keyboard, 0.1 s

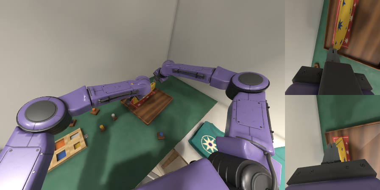R 104 464 614, -24 83 51, 61 53 -58, 2. L -52 465 452, -24 83 51, 61 54 -58, 2. Base. Camera 618, 0 72 70, 100 0 0

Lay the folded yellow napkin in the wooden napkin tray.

R> f5 z3 L> f5 x2
